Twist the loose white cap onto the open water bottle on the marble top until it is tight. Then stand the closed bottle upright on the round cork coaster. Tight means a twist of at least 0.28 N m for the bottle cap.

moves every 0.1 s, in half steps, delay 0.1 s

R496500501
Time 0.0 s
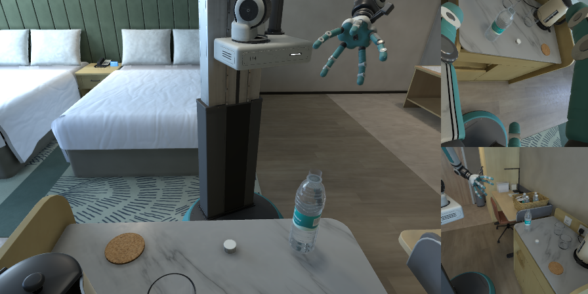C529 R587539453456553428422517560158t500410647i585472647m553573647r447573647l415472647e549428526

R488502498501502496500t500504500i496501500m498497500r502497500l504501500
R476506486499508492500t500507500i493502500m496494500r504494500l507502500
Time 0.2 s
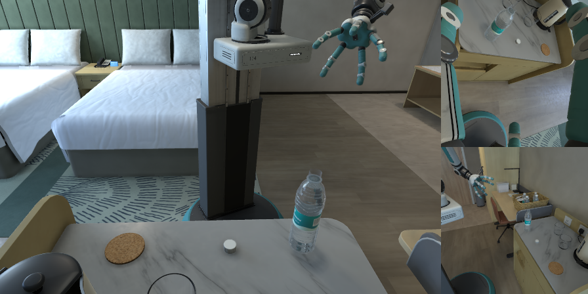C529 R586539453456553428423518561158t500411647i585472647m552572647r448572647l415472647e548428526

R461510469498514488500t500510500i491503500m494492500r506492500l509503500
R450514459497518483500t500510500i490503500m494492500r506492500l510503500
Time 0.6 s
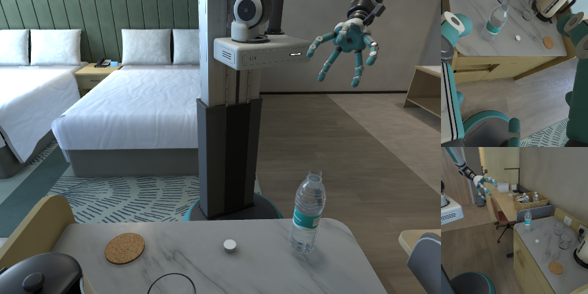C529 R576542444453558433434527570137t500424647i572476647m545562647r455562647l428476647e545427523

R421524440496530473500t500505500i490504500m494491500r506491500l510504500
R421526438496530473500t500505500i490504500m494491500r506491500l510504500
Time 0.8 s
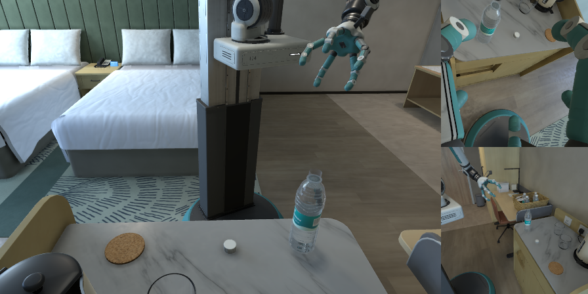C529 R568545437452562438445534576126t500427647i566479647m541556647r459556647l434479647e543427520

R423528441496528473500t500507500i490503500m493491500r507491500l510503500
R424528443496528473500t500507500i489503500m493491500r507491500l511503500
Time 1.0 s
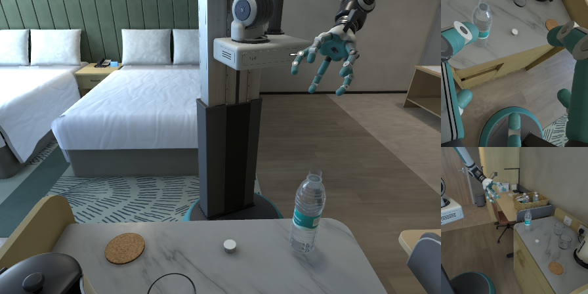C529 R560548431452566442457540581115t500431647i561481647m538551647r462551647l439481647e541427518

R426530443496528473500t500508500i489503500m493491500r507491500l511503500
R426532443496528473500t500508500i489503500m493491500r507491500l511503500
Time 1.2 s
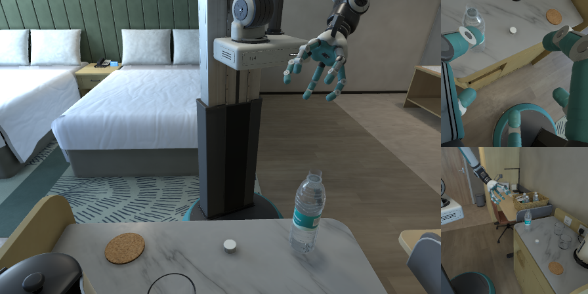C529 R552551424453570447470544585103t500435647i554482647m533546647r467546647l446482647e540428514

R428532446494528473500t500509500i489504500m493491500r507491500l511504500
R430532448494530473500t500509500i495502500m497496500r503496500l505502500
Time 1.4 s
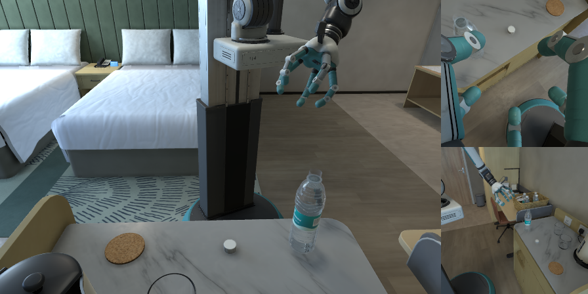C529 R545555418454574450484548586091t500441647i548484647m529541647r470541647l452484647e538428510

R431534450496530473500t500509500i495502500m497496500r503496500l505502500
R433536452496528475500t500510500
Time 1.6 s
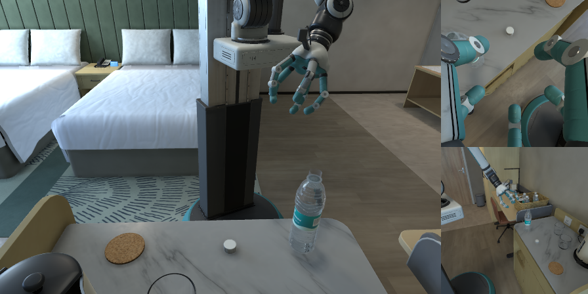C529 R538559413457578455499550587084t500446647i545485647m528539647r472539647l455485647e537430505

R437536453496528475500t500505500
R440536456496528473500t500505500
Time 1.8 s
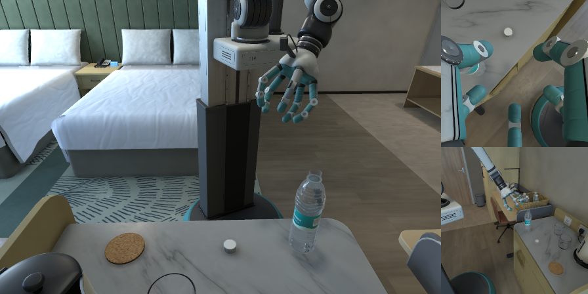C529 R531563408459581458512550586078t500452647i544486647m527537647r473537647l456486647e535431500

R442536458496528473500t500504498i494502498m496494498r504494498l506502498
R444536460494528473500t500503500i500500499m500499500r500499500l500500499
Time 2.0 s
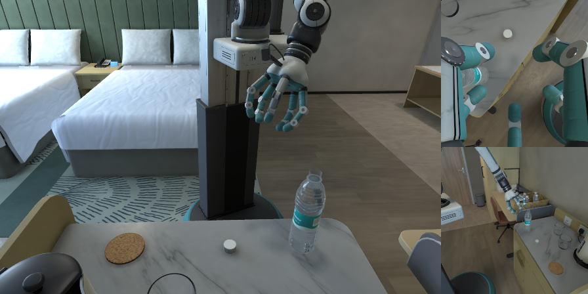C529 R526567403464585462526549583074t500454647i542486647m526536647r474536647l458486647e532433495

R449538463494530473500t500501500i501500500l499500500
R451538464496530475500
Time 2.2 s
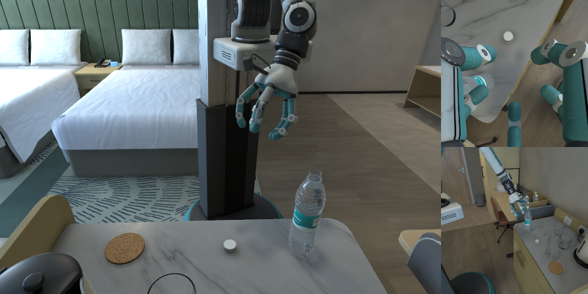C529 R520571398468588464540547578072t500455647i542487646m526535647r474535647l458487646e530436491

R455538466496528475500
R460536471496528473500
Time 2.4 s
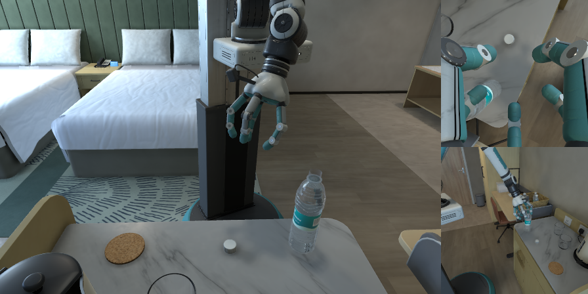C529 R516575394473590466553543573074t500455647i543486647m526536647r474536647l457486647e527438486

R464536474496528473500
R468536474496528473500
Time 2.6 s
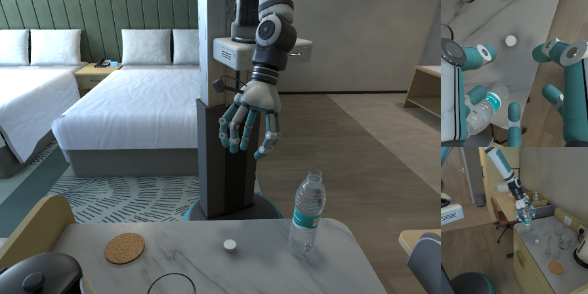C529 R512579391478592468564538566074t500455647i543486647m526536647r473536647l457486647e524441482

R473538477494528473500
R477536480494530475500
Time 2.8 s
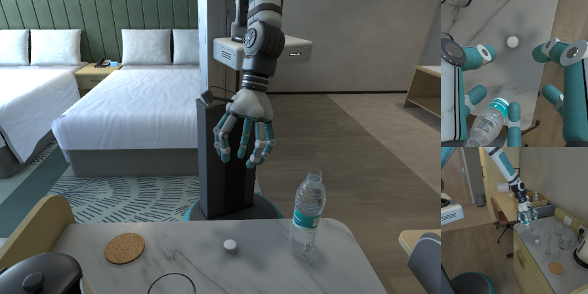C529 R510583388484593468574532558074t500455647i543486647m526536647r473536647l457486647e521444478

R482532485496528475500
R487528490498524477500
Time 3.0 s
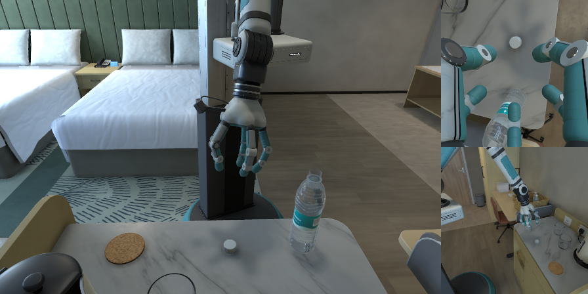C529 R508586386489594468583526550074t500455647i543486647m526536647r473536647l457486647e518447475

R491522492497520481500
R494516497498514486500
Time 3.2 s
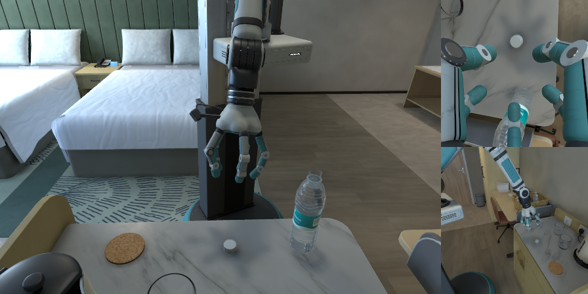C529 R507589385493595468588521543074t500455647i543486647m526536647r473536647l457486647e516449474

R498510500498508489500
R500504502499504496500
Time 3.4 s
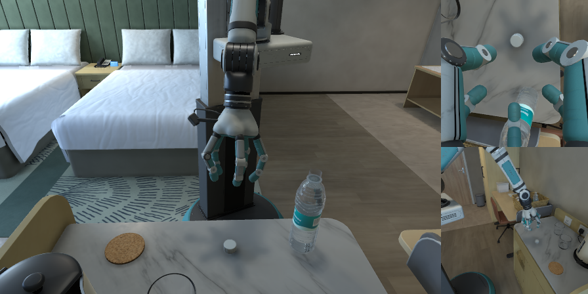C529 R507590385496595468590517540074t500455647i543486647m526536647r473536647l457486647e515449473

hold
hold
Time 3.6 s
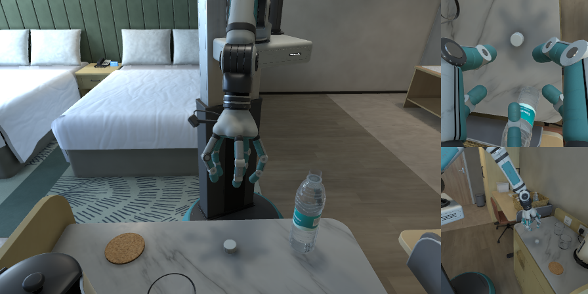C529 R507590385496595468590517539074t500455647i543486647m526536647r473536647l457486647e516450473

R498502502i499500500m499499500r501499500l501500500
R497516495504492501500t500504500i496501500m497496500r503496500l504501500
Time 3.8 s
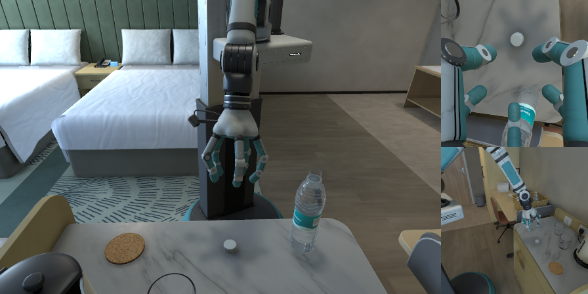C529 R507590384496595468590517539074t500455647i543486647m526536647r474536647l457486647e516450473

R496530485506484501500t500507500i493502500m495494500r505494500l507502500
R496546475510476502500t500510500i490503500m494492500r506492500l510503500
